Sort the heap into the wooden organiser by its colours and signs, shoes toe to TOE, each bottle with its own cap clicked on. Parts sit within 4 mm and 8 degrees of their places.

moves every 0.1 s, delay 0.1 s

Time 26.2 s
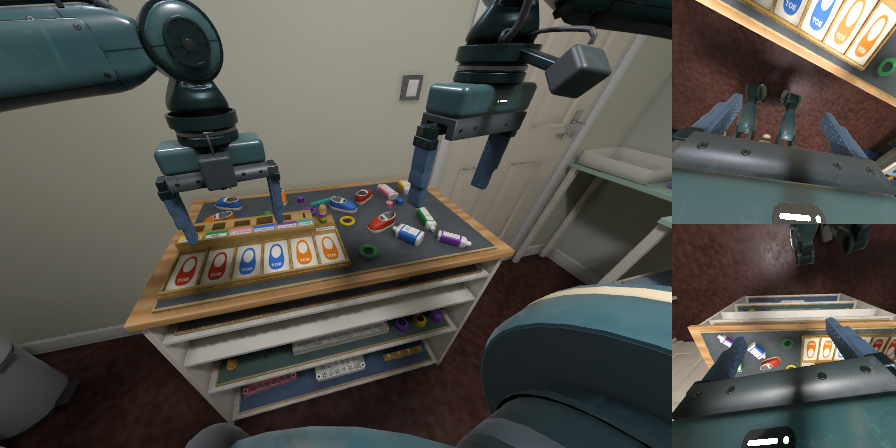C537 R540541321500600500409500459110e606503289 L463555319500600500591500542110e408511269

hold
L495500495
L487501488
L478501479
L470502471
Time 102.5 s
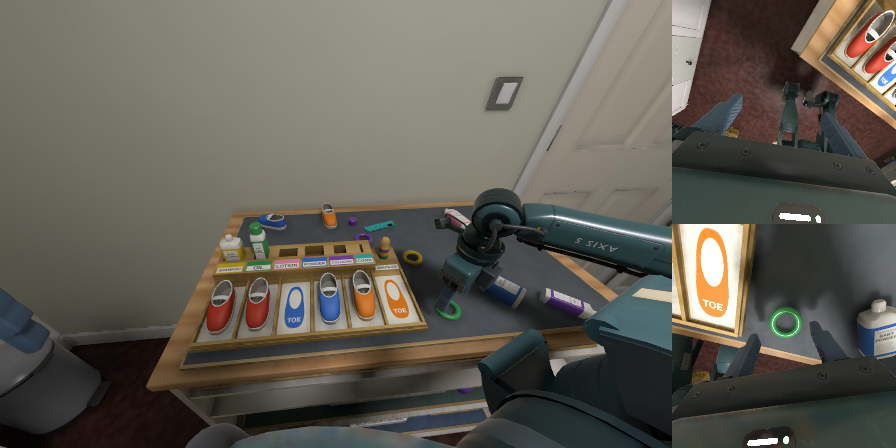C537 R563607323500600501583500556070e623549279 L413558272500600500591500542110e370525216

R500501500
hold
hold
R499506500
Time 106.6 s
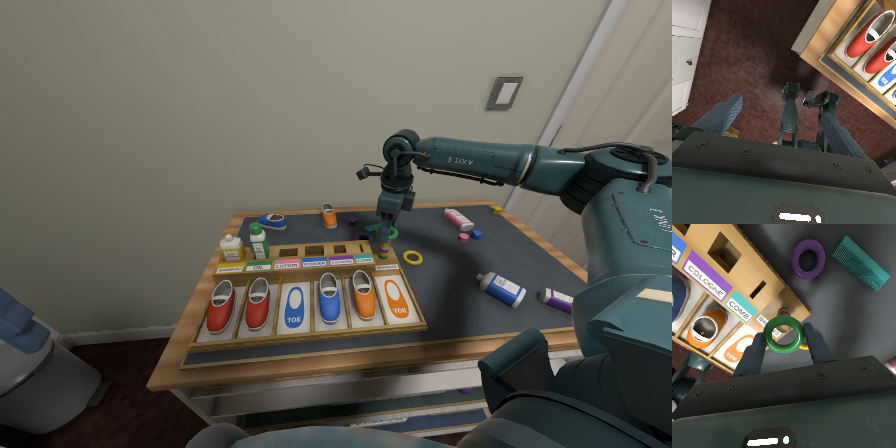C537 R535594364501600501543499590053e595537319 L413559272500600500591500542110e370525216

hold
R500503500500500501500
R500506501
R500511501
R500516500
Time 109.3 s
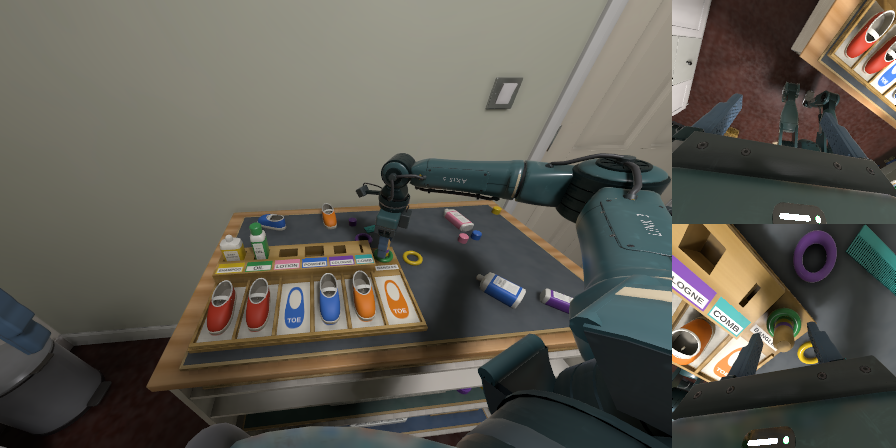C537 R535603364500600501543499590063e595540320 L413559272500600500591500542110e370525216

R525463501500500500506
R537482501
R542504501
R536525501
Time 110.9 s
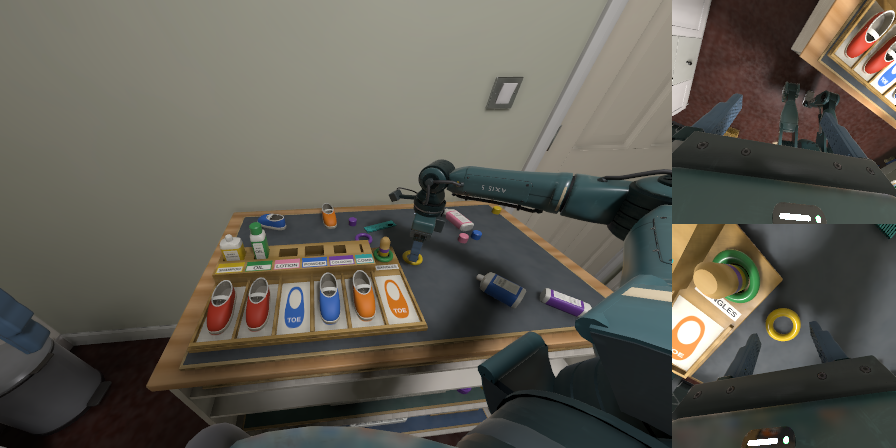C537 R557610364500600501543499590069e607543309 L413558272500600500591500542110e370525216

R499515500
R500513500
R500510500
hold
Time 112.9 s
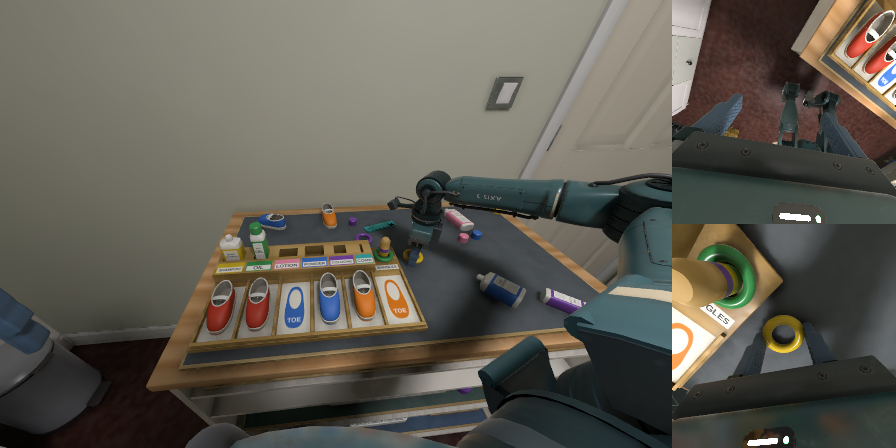C537 R556613364500600501543499590052e606543310 L413558272500600500591500542110e370525216

R496460500
R488457499
R479459499
R468470499
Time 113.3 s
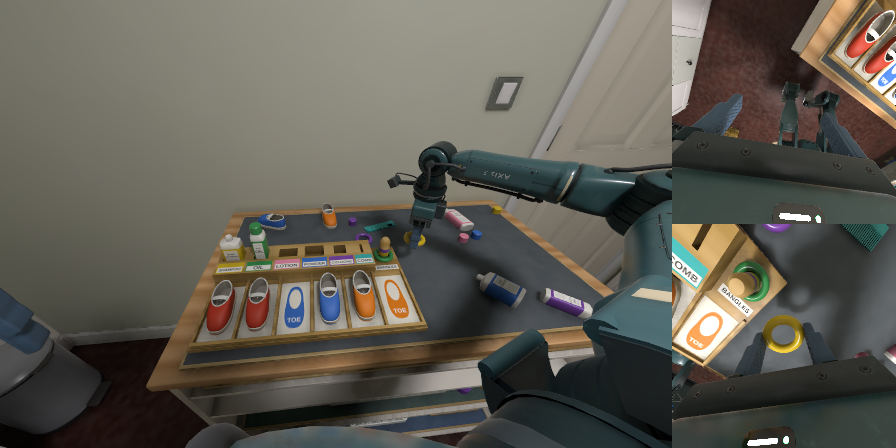C537 R553597364500600501543499590052e606541310 L413558272500600500591500542110e370525216

R461484499e479488518
R464497499e480490516
R473504499
R485508499
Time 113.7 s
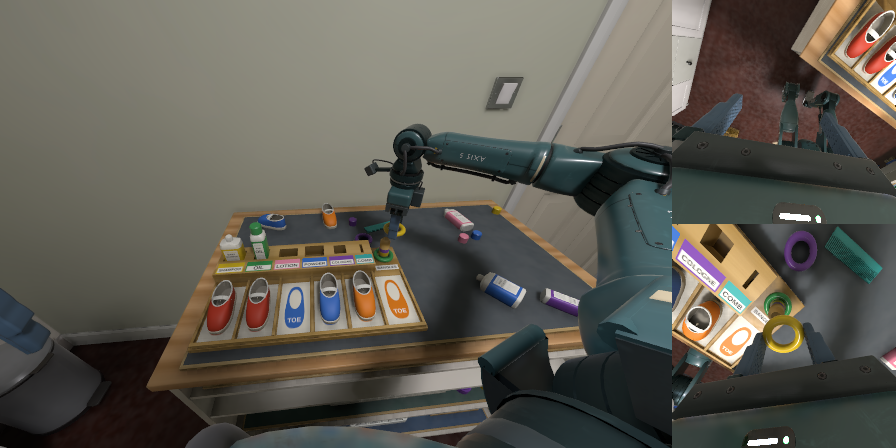C537 R538592364501600501543499590052e598536317 L413559272500600500591500542110e370525216

R493507500
R498504500
hold
hold
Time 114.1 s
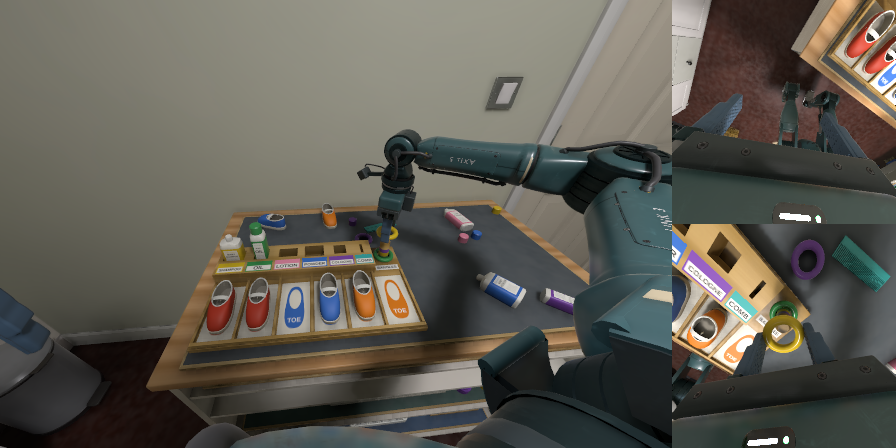C537 R535594364500600501543499590052e595537319 L413559272500600500591500542110e370525216

R500500500
hold
R500503500
R500506500
R500510500500500501500
R499513500
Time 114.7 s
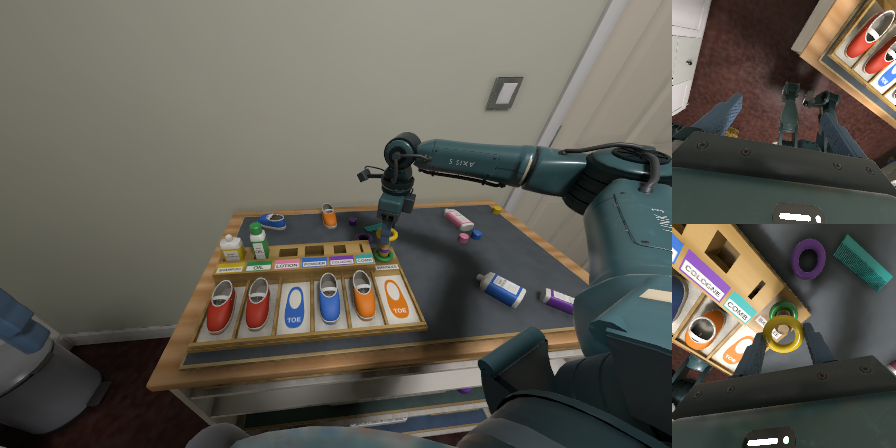C537 R535596364500600501543499590052e595537319 L413559272500600500591500542110e370525216

R500515500
R500516500
R500517500
R500517500
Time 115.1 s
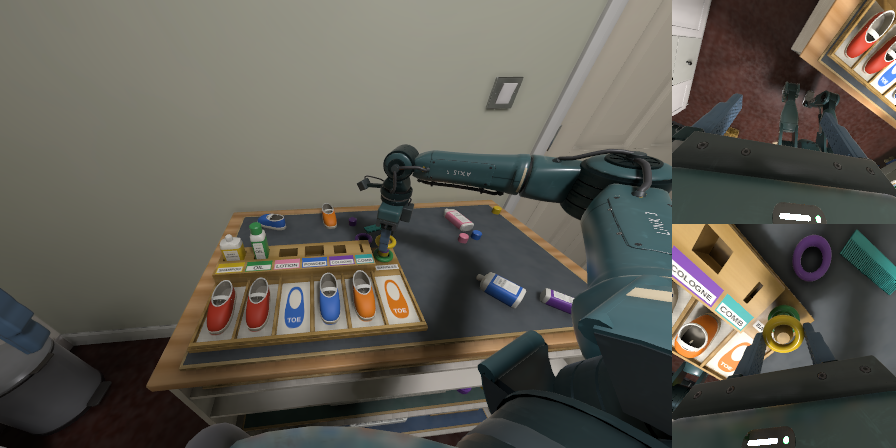C537 R535602364500600501543499590052e596539319 L413559272500600500591500542110e370525216

R500516500
R500514500
R500511500
R500508500
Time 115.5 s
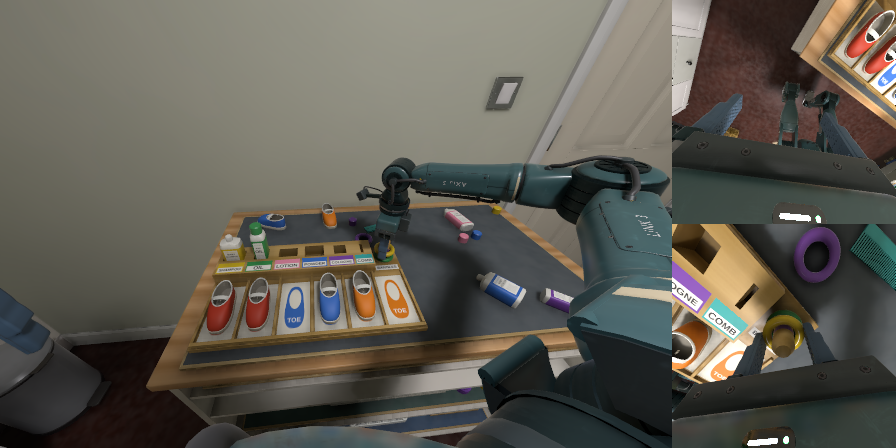C537 R535609364500600501543499590052e595541320 L413559272500600500591500542110e370525216

hold
hold
hold
R500500500500500500511
hold
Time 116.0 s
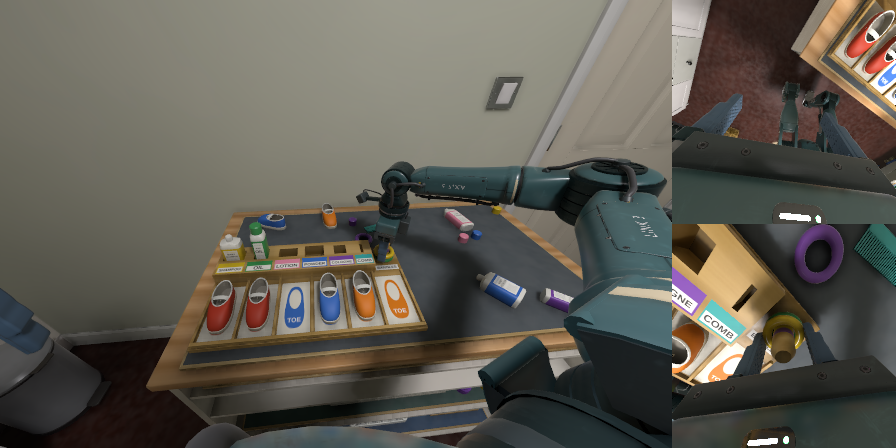C537 R535610364500600501543499590052e595542320 L413559272500600500591500542110e370525216

hold
hold
hold
hold
R500485500
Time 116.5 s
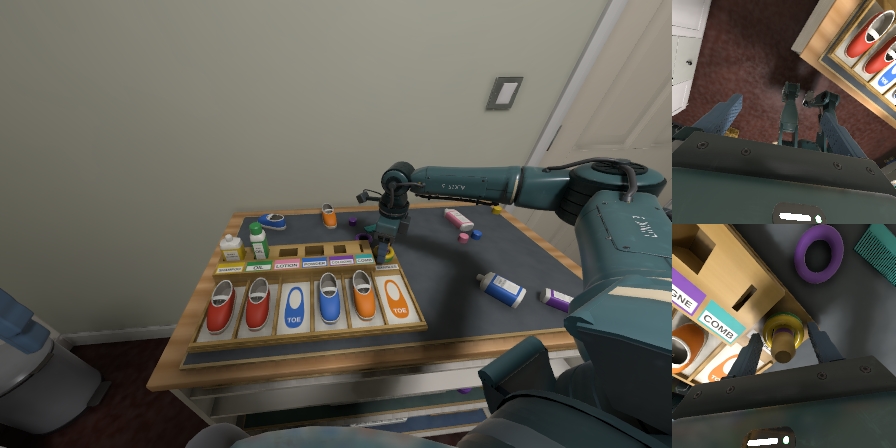C537 R535610364500600501543499590063e595542320 L413559272500600500591500542110e370525216

R499468501
R497452506501497500500
R494449512500491499506e491481504
R486462527500481499500
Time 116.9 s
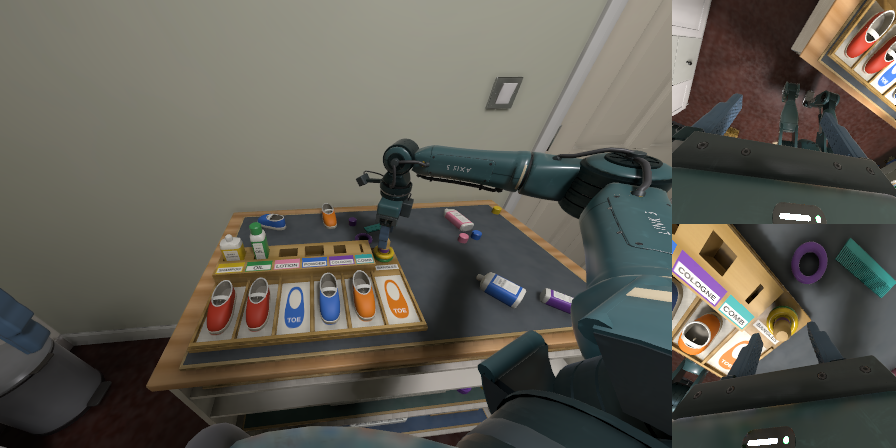C537 R534596366499600502540499592063e595539319 L413558272500600500591500542110e370525216

R479484540499472499500
R478514542499471499500
R482536535500475500500
R489545522501484500500
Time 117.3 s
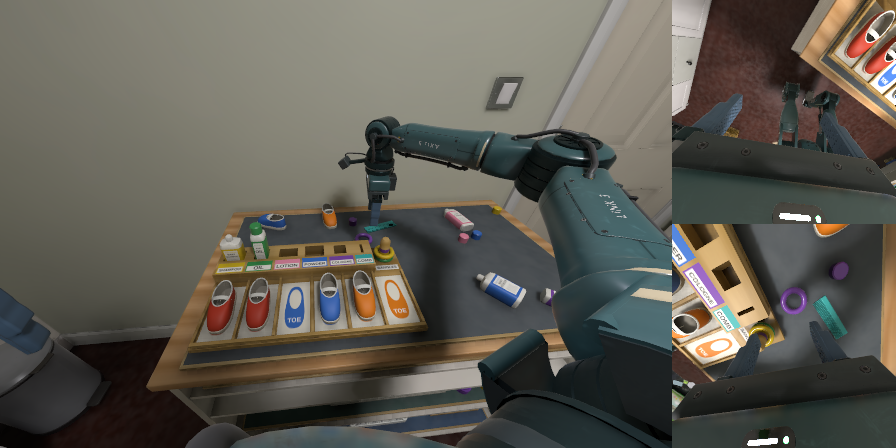C537 R527593381501600500504500600069e581535327 L413559272500600500591500542110e370525216

R495542511501492500500
R499530504
R500517502
R500507500
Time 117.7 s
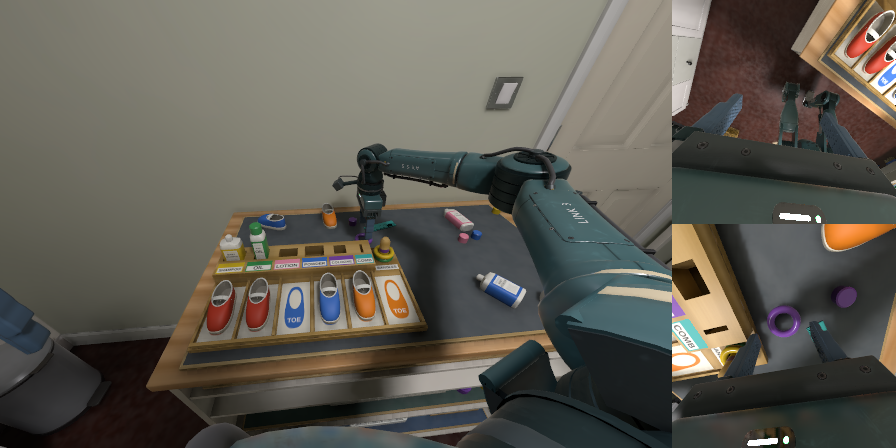C537 R525608385501600500493500600069e575542330 L413559272500600500591500542110e370525216

hold
R500501500
hold
R500501500500499500500
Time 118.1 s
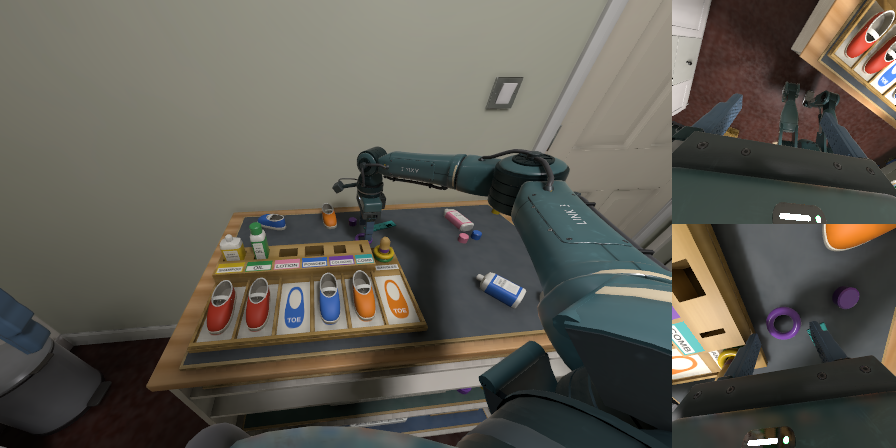C537 R525609385501600500493500600069e575543330 L413559272500600500591500542110e370525216

R500506500
R500512500500500500500
R500515500
R499515500
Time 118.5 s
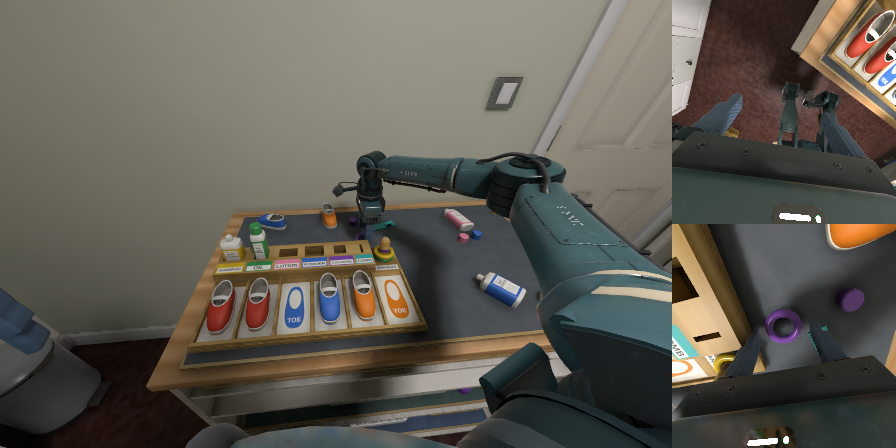C537 R525612385501600500492500600069e574544331 L413559272500600500591500542110e370525216

R499513500
R500510500
R500506500
R500502500
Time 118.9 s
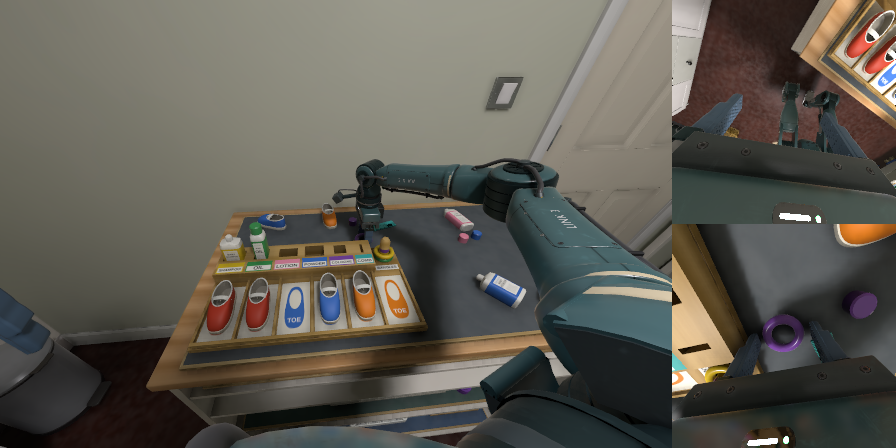C537 R525617385501600500492500600069e574546331 L413559272500600500591500542110e370525216

hold
R500500500500500500493
hold
R500500500500500500493
R500500500500500500493
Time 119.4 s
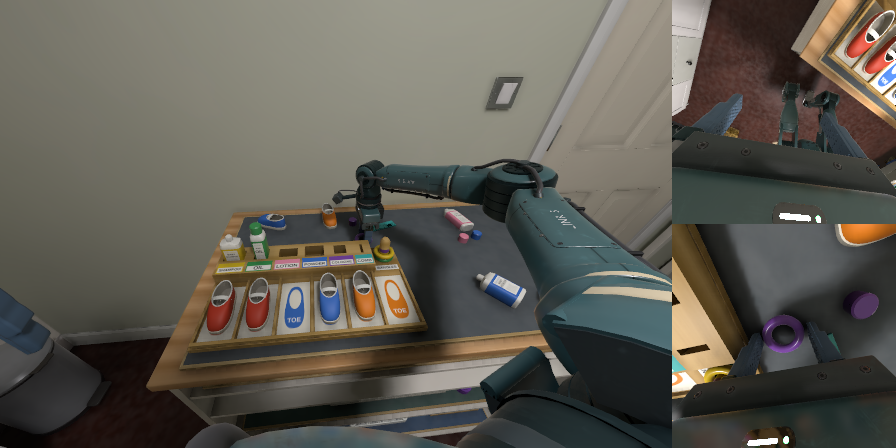C537 R525617385501600500492500600062e574546331 L413559272500600500591500542110e370525216

R500500500500500500493
R500500500500500500493
hold
hold
R500500500500500500493
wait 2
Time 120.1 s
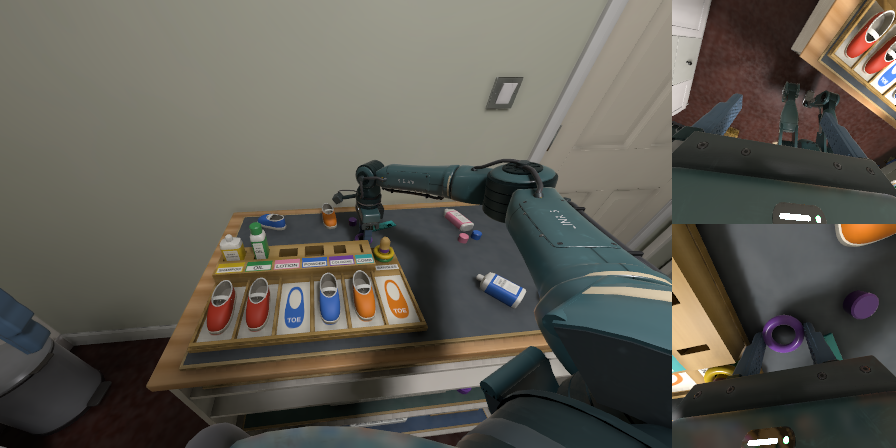C537 R525617385501600500492500600054e574546331 L413559272500600500591500542110e370525216

R500490500
R500477500e502488499
R501463498e505483498
R503457495e508480496
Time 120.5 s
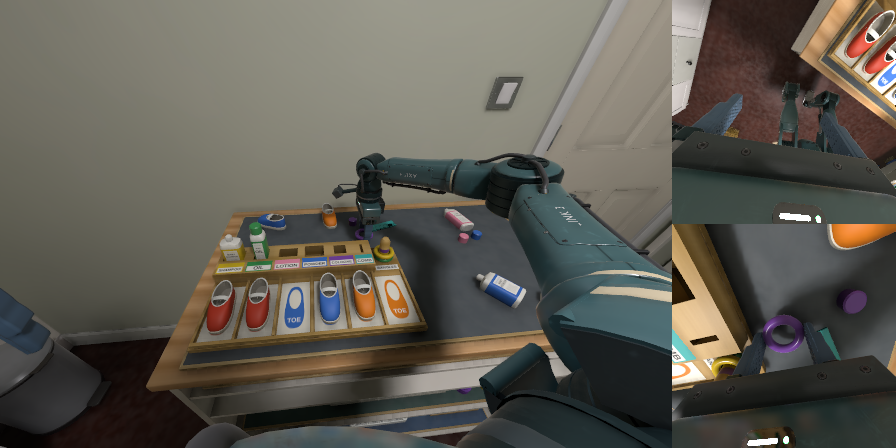C537 R525611385501600500492500600054e574544331 L413559272500600500591500542110e370525216

R507455487
R512459478
R517472468
R521486462
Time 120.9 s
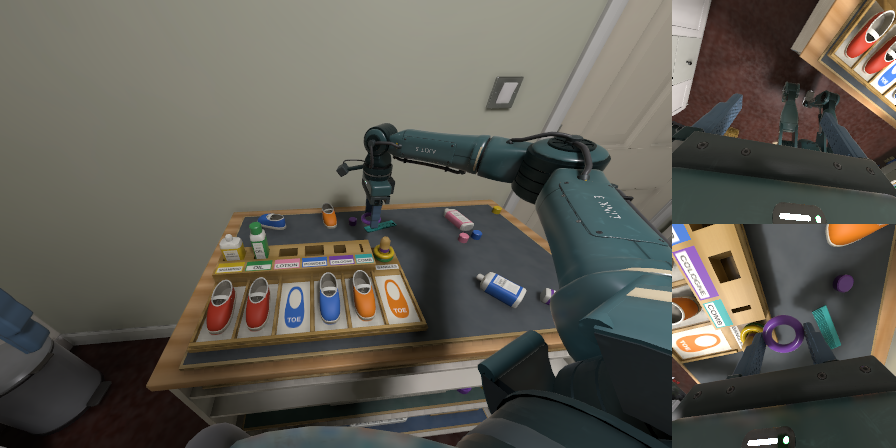C537 R528593379500600501492499600054e581536328 L413558272500600500591500542110e370525216

R519498465
R514506473
R508509484
R504508493
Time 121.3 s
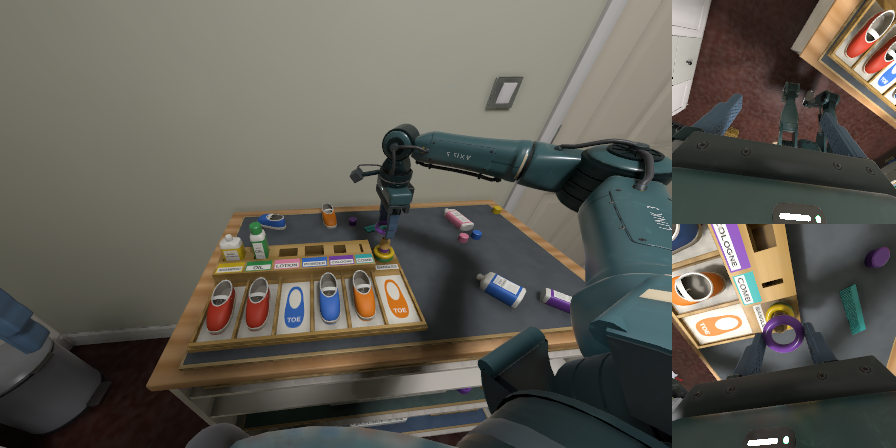C537 R535592365500600500492500600054e594536320 L413558272500600500591500542110e370525216

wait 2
R500500500
hold
R500501500
R500503500
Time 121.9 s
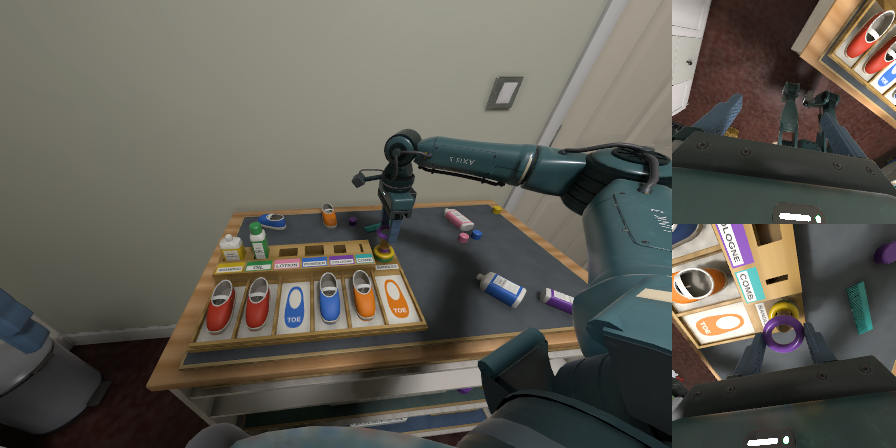C537 R535594364500600500492500600054e595537319 L413558272500600500591500542110e370525216

R500506500500500501500
R500510500
R500514500
R500516500
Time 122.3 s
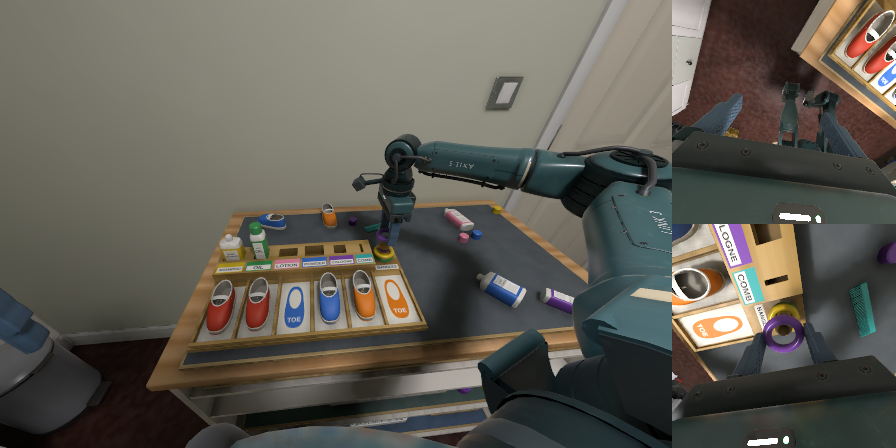C537 R535598364500600500492500600054e595539319 L413558272500600500591500542110e370525216

R500516500
R500516500
R500515500
R500512500
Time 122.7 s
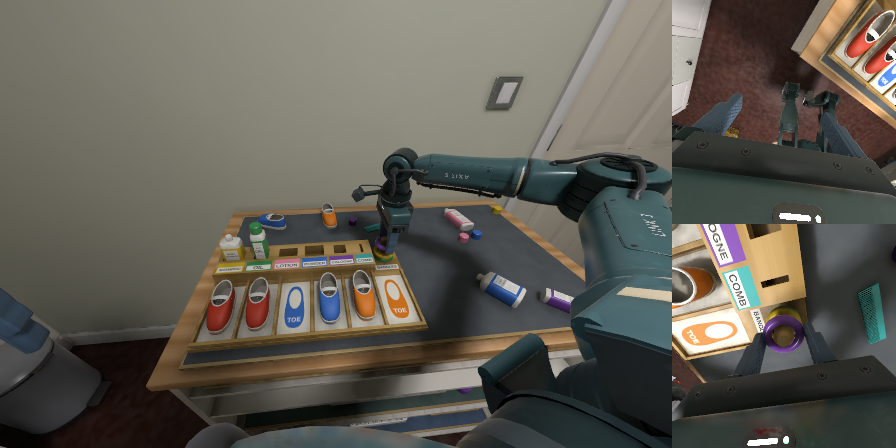C537 R535605364500600500492500600054e595541319 L413558272500600500591500542110e370525216

R500509500
R500505500
hold
hold
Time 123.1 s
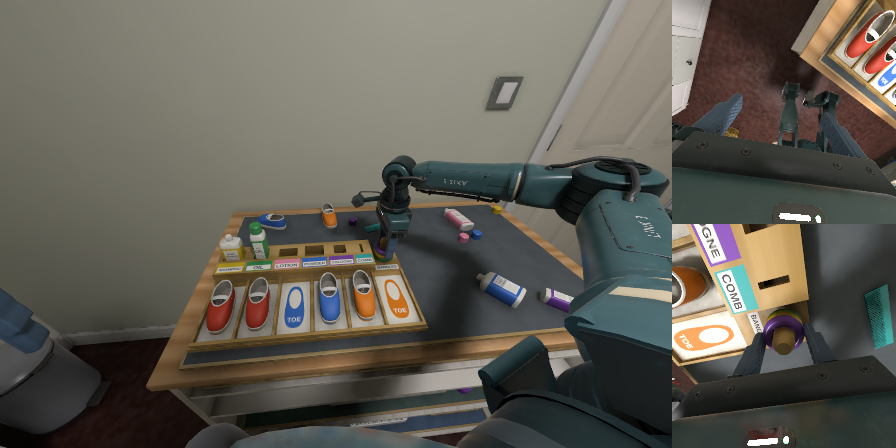C537 R535607364500600500492500600054e595542320 L413558272500600500591500542110e370525216

hold
R500500500500500500510
hold
hold
hold
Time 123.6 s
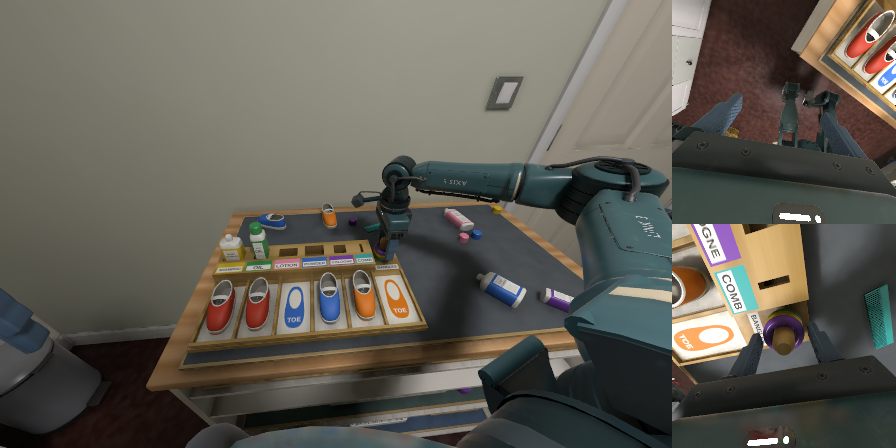C537 R535607364500600500492500600064e595542320 L413558272500600500591500542110e370525216

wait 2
R500485500e499491500
R501469500
R507457497501502501500
R517456493502504503482
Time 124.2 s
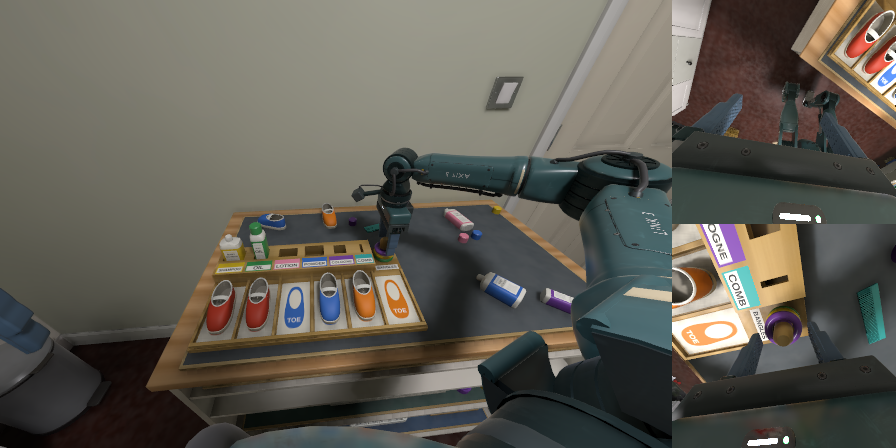C537 R535601364500600500492500600064e595539319 L413558272500600500591500542110e370525216

R530463488504506506500
R540474484505508508500
R546484481505510509500
R548488480505510509500
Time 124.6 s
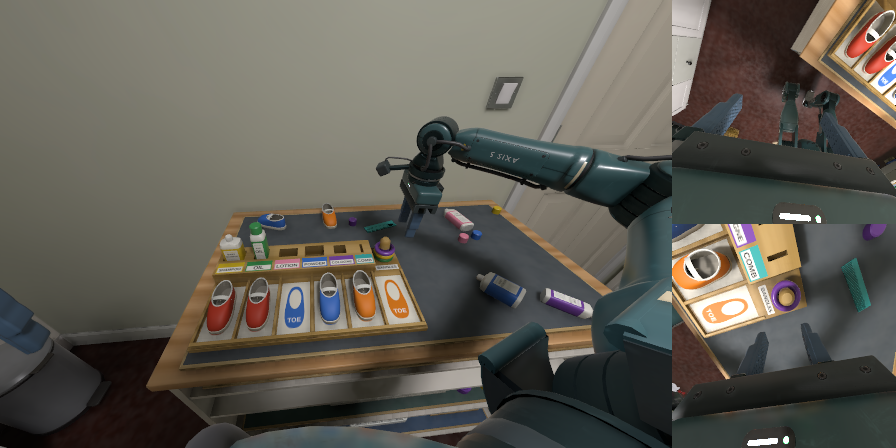C537 R547586359492599506501494600046e608539308 L413559272500600500591500542110e370525216

R548492480504510510500
R548494480504510510500
R549496480504510511500
R549497480504510511500e513528444
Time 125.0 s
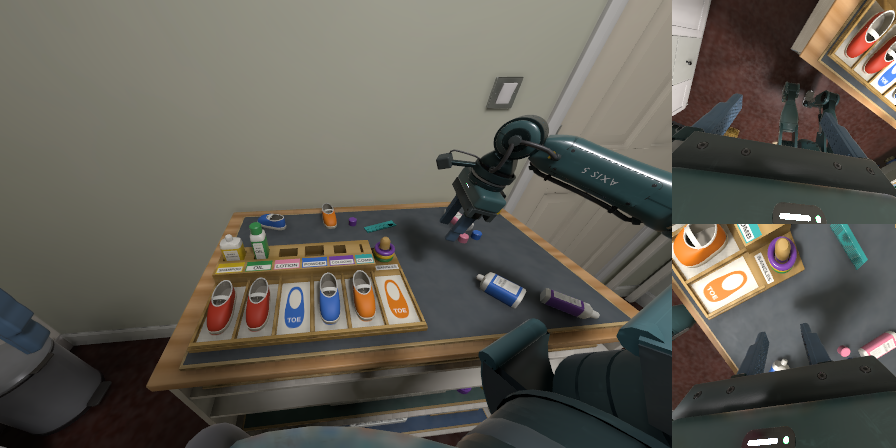C537 R567582350479597515517488598046e622548284 L413558272501600500591500542110e370525216

R549499480503510511500e507529447
R548500480503509511500e502526452
R549501480503509511500e498523456
R549503480502509511500e495522462
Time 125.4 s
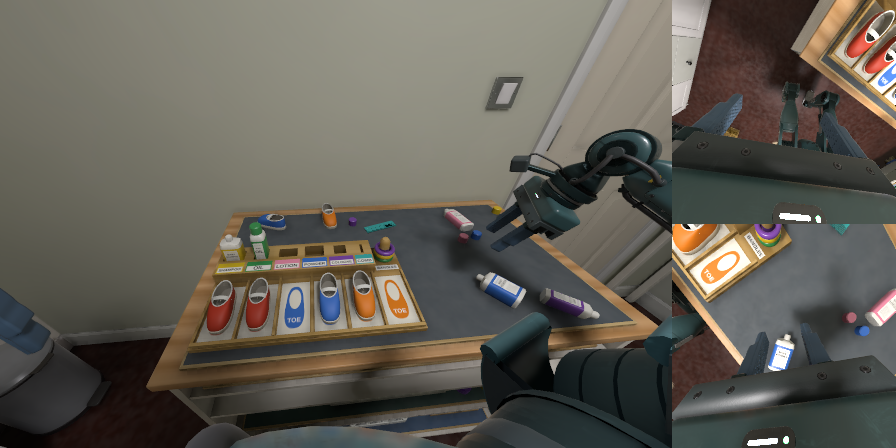C537 R587581341466591525533487593046e625560261 L413559272500600500591500542110e370525216

R549505480502509512500
R549507480502509512500
R548511481502509512500
R546516482501508512500e493513483
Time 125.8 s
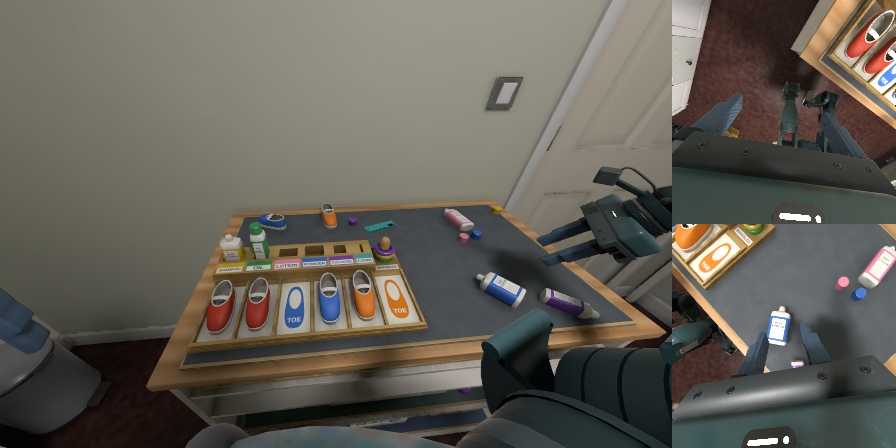C537 R608583332455582534548491587046e622568246 L413558272500600500591500542110e370525216

R542524483501507511500e493514489
R538531485500506509500e493513492
R528535488500504507500
R518535493500503504500
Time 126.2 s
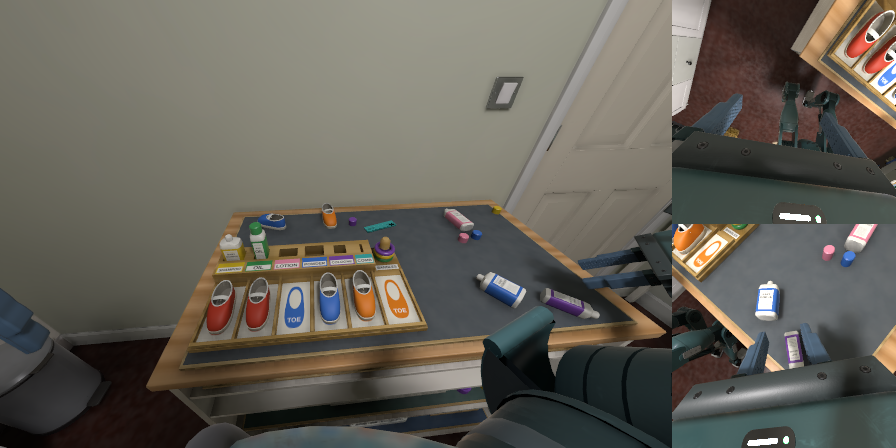C537 R626593324446574540558498582046e619573240 L413558272500600500591500542110e370525216

R509526497500502502500
R504516498
hold
R500502500
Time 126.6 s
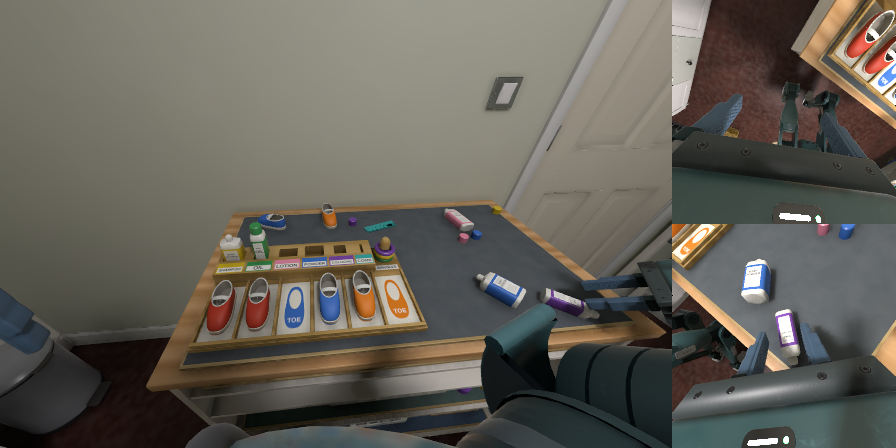C537 R631604322443571542560500580046e618576239 L413559272500600500591500542110e370525216

hold
hold
R500505501
R500511502500499500500
R500514502
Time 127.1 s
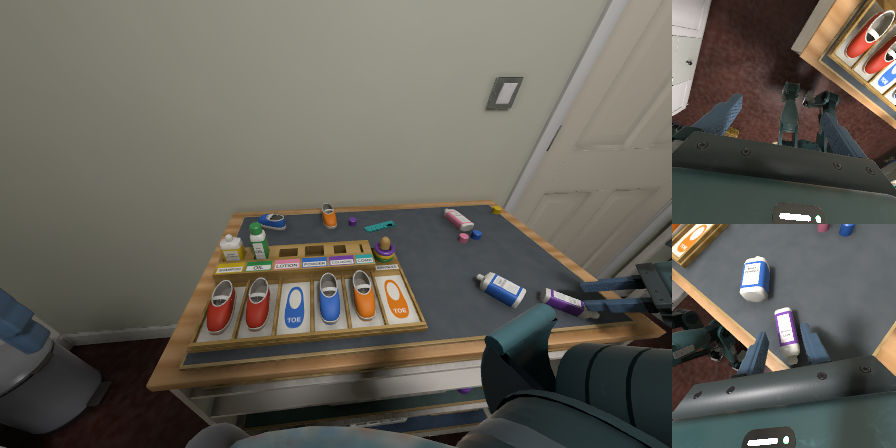C537 R631605322444571542560500580046e618577239 L413559272500600500591500542110e370525216

R500515501e497508503
R500515500
R500514500
R500511500
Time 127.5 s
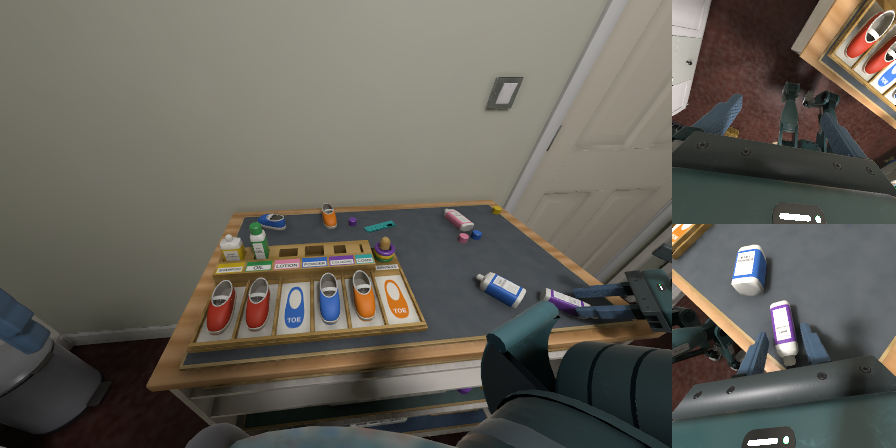C537 R631612322443571541559501581046e617579240 L413559272500600500591500542110e370525216

R500509500
hold
hold
R501500500
